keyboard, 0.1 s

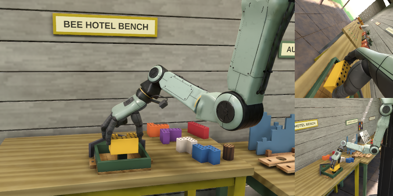R -80 339 1038, -6 97 25, -97 1 -25, 95, tips 20 -1 149, 31 113 150, 8 113 150, -14 52 68. Base. Camera 460, 0 18 98, 100 -2 0

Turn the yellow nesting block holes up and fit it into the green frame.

> f3 x15
